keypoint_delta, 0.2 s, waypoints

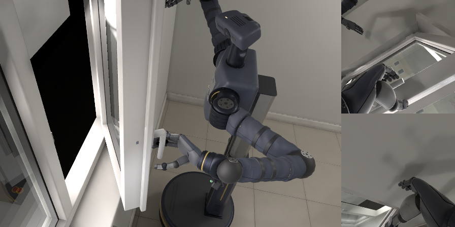R 75 524 1161, -40 35 -85, -83 26 50, 96, tips 15 -12 123, 21 106 124, 4 106 125, -13 107 122, -28 104 102. L 34 727 536, -97 16 -16, 16 0 -99, 63, tips 15 -6 124, 17 -82 125, 4 -87 125, -13 -87 122, -27 -88 110. Camera 2176, 7 71 70, 99 -10 0

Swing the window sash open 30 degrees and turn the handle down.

R500500500501500499500500499 L522497505497499503501499513t500499500i504495500m500500500r500500500l499497499
